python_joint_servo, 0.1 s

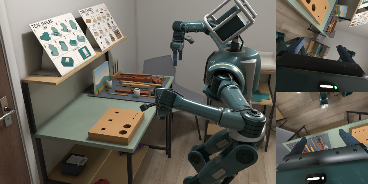R joints 125 53 -99 117 -63 97 -116, 361 -206 300, 0 0 -100, 0 100 0, 110. L joints 99 119 -90 122 -38 66 -154, 308 357 273, 45 -75 -49, 24 -43 87, 110. Torso joints 373. Base. Camera -60 1474 835, 35 -85 -39, -93 -37 -3
right.servo_j([2.176, 0.929, -1.727, 2.050, -1.100, 1.699, -2.019])
right.gripper.move(0.110)
left.servo_j([1.730, 2.073, -1.569, 2.133, -0.655, 1.155, -2.689])
left.gripper.move(0.110)
torso.move(0.373)
base.move(0.000, 0.000, 0.000)

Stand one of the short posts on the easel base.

right.servo_j([2.175, 0.926, -1.728, 2.046, -1.100, 1.699, -2.020])
left.servo_j([1.730, 2.071, -1.571, 2.130, -0.655, 1.155, -2.691])
base.move(0.046, 0.005, 0.014)
